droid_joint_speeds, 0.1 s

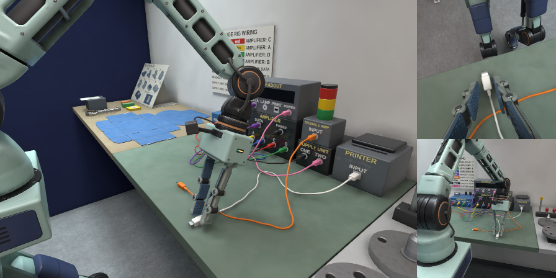R joints -2 41 -30 106 12 60 149, 369 -168 30, -40 1 -92, 4 100 0, 28. Torso joints 305. Base. Camera 131 -537 355, 54 77 -35, 81 -58 -3

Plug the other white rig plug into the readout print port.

[0.00, 0.01, 0.00, -0.01, 0.00, 0.00, 0.00, 0.80, 0.000, 0.000, 0.000, 0.00]
